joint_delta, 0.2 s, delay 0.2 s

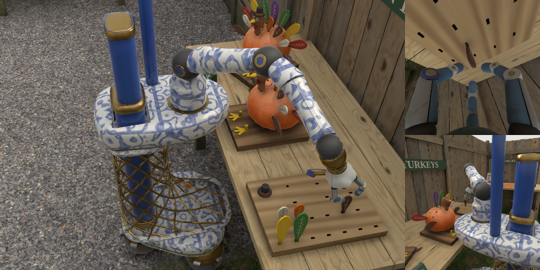R joints 44 62 -31 62 61 59 -119, 483 -519 143, 44 -1 -90, 78 50 38, 40, tips 0 -28 146, 24 14 147, -24 14 146. Torso joints 516. Base. Camera -174 -1303 1230, 16 72 -68, 98 -21 0

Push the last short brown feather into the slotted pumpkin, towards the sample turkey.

R502520509491505486497478t500511500i490494500m510494500
